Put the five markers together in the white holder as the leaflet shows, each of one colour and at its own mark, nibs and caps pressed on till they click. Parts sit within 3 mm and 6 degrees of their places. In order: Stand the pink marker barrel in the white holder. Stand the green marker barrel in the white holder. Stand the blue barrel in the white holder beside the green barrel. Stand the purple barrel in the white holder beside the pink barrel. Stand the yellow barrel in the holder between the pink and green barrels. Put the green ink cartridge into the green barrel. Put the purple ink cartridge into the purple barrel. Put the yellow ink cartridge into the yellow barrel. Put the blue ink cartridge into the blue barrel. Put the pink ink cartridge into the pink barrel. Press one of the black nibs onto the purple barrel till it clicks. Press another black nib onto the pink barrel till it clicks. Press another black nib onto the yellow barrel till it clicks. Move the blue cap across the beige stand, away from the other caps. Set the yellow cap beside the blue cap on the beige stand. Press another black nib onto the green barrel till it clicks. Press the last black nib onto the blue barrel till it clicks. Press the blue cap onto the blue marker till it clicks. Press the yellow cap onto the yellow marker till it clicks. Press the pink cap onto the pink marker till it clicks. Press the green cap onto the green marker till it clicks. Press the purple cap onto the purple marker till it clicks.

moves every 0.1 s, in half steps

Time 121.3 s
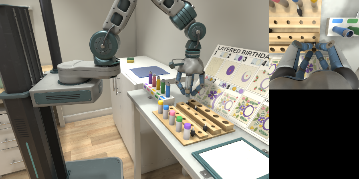C523 R560580436500600500541500591020t500480657i519500657m500519657r481500657e505468437

hold
hold
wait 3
R500512500
R501524502t500505500i496500500m500495500r505500500
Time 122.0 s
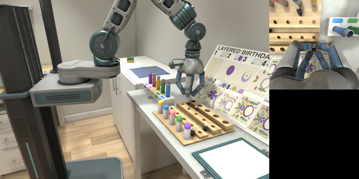C523 R560581436500600500541500591020t500480657i519500657m500519657r481500657e505469437

R501532502
R501532502t500505500i496500500m500495500r505500500
R500526500t500505500i495500500m500495500r505500500
R500520500t500505500m500495500r505500500
